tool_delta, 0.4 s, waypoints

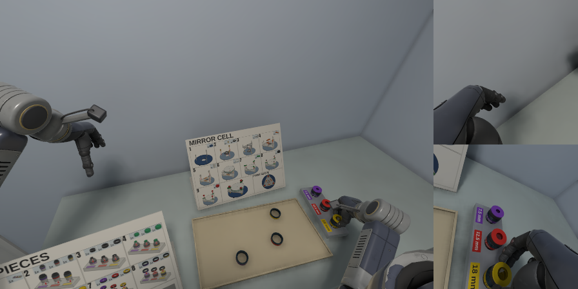R 448 647 371, 0 100 1, 32 -1 95, 33, tips 15 22 125, 24 70 125, 7 70 125, -10 40 66, -21 39 59. L -332 352 383, 0 100 0, 24 0 -97, 96, tips 15 12 123, 21 -106 124, 4 -106 125, -13 -107 122, -28 -104 102. Base. Camera 716, 0 63 78, 100 0 0

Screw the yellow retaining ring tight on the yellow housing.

R500500500500500500481t504539484i498482495m499483493r500500498l500501497 L501500500 B500500500
